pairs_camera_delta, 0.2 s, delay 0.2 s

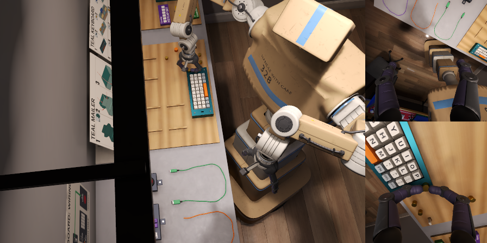R 32 -248 1863, 4 41 91, -95 -27 16, 10, tips 0 -14 130, 0 12 131. L 240 156 1198, 4 42 91, -56 -74 37, 126, tips 0 75 146, 0 -74 147. Base. Camera 1633, -3 -42 -91

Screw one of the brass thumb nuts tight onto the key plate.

R: position x=+0 y=+0 z=+0 rotation rx=-1.0 ry=-9.6 rz=-20.6 grip=+10 thumb thumb_x=+0 thumb_y=-5 thumb_z=+0 index index_x=+0 index_y=+5 index_z=+0 | L: position x=+0 y=+0 z=+0 rotation rx=+0.0 ry=-0.1 rz=+0.0 | base forward=+0 left=+0 turn_left=+0.0
